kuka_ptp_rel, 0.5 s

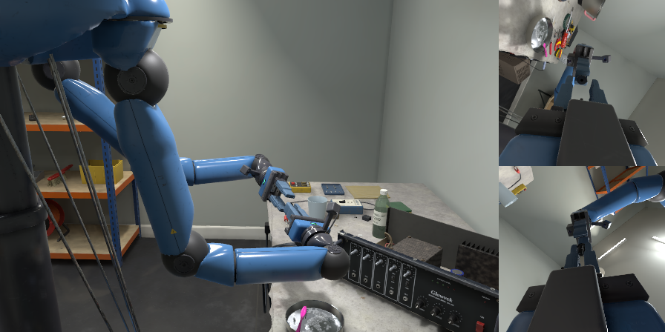R joints 36 5 84 100 -102 108, 482 -243 974, 41 90 17, -89 35 29, 13. L joints -23 35 55 80 -91 17, 499 -205 981, -40 -90 -17, 20 -27 94, 34. Torso joints 673. Base. Camera -277 -909 1393, 65 71 -28, 74 -67 0

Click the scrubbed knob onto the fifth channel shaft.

R: PTP_REL {A1 12.57, A2 -1.17, A3 1.65, A4 -7.27, A5 1.39, A6 -0.35}
R: GRIP(0.0)
L: PTP_REL {A1 7.37, A2 -1.54, A3 5.47, A4 0.22, A5 -4.48, A6 3.18}
